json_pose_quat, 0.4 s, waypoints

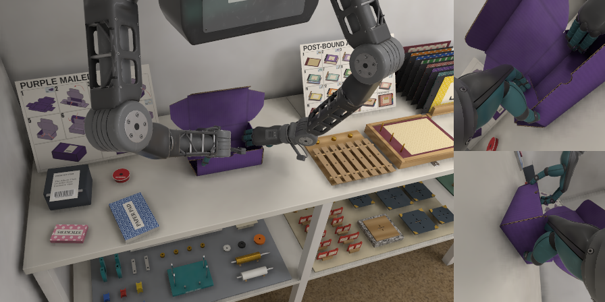R 118 -162 26, 68 1 -73, 25 94 25, 14, tips 14 36 122, 21 64 124, 4 66 123, -13 67 121. L 103 41 74, 29 11 -95, -92 30 -25, 62, tips 14 -8 125, 19 -85 125, 3 -85 125, -13 -78 122. Base. Camera -752 426 908, 66 -36 -66, -46 -89 3
{"right": {"position": [0.118, -0.162, 0.026], "rotation": [0.360, 0.166, 0.915, 0.069], "gripper": 0.014, "thumb": [0.014, 0.036, 0.122], "index": [0.021, 0.064, 0.124], "middle": [0.004, 0.066, 0.123], "ring": [-0.013, 0.067, 0.121]}, "left": {"position": [0.103, 0.041, 0.074], "rotation": [0.153, -0.591, 0.791, -0.042], "gripper": 0.062, "thumb": [0.014, -0.008, 0.125], "index": [0.019, -0.085, 0.125], "middle": [0.003, -0.085, 0.125], "ring": [-0.013, -0.078, 0.122]}, "base": [0.000, 0.000, 0.000]}

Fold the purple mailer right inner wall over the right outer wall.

{"right": {"position": [0.119, -0.162, 0.017], "rotation": [0.392, 0.153, 0.906, 0.051], "gripper": 0.000, "thumb": [0.018, 0.060, 0.113], "index": [0.020, 0.052, 0.121], "middle": [0.004, 0.062, 0.122], "ring": [-0.012, 0.063, 0.121]}, "left": {"position": [0.101, 0.041, 0.067], "rotation": [0.145, -0.589, 0.794, -0.029], "gripper": 0.047, "thumb": [0.016, -0.018, 0.125], "index": [0.021, -0.076, 0.125], "middle": [0.004, -0.079, 0.125], "ring": [-0.013, -0.077, 0.122]}}
